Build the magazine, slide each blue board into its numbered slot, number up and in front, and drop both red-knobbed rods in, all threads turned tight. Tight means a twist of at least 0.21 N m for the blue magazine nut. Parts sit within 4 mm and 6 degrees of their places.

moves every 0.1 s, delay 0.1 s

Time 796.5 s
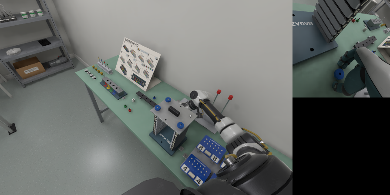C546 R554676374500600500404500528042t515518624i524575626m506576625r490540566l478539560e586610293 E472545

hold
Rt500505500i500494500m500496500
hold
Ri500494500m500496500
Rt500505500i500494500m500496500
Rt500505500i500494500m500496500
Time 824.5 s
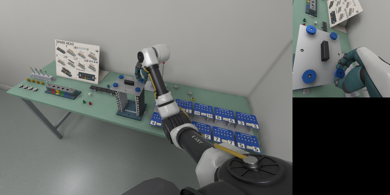C546 R497618398499600499449500586020t515529624i524563625m506565625r491540559l479540554e526611311 E472545

R501498498500553499500r499501498l500501498
R501498498500554499500
R501498498500554499500
R501498498499553498500r500501499l500501499
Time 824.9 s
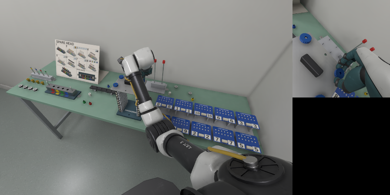C546 R498618398499600500520500598020t515529624i524564625m506565625r490541557l479541552e512608308 E472545

R501498498499554499500
R501498498500551499500
R501498497500542499500
R501498497500530499500
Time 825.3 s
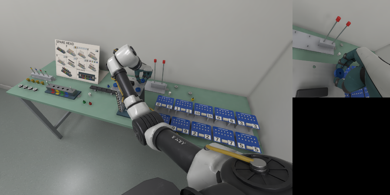C546 R498618398499600500579500561020t516529624i525564625m506565625r490542556l478542551e503597312 E472545

R501498497499516499500
hold
hold
R501498497500496500500t499510497i498494498m500495498r500501500
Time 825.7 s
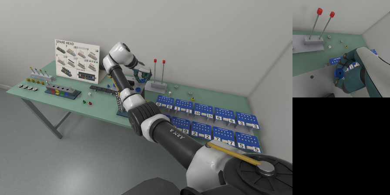C546 R498618398501600500590499544020t516529624i525564625m506564624r490542556l478542551e502593314 E472545

R501498497500491500500t499504499i499497499m500498499
R500498497500483501500t500499500i500501500m500501500r500499500
R500498498499474501500t500497500i500503500m500503500r500499500
R500498498499461500500t500495500i500504500m500505500
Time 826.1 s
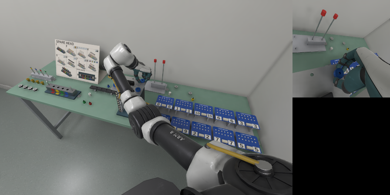C546 R498618398500600501582500557023t517527624i525566625m506565625r490542556l478542551e504599311 E472545

R500499499500452500500t500496500
R500499499500448500500t500498500m500502500
R500498499500448500500i500502500r500500501l500499501
R500498499501447500500t499500500m500501500r500498503
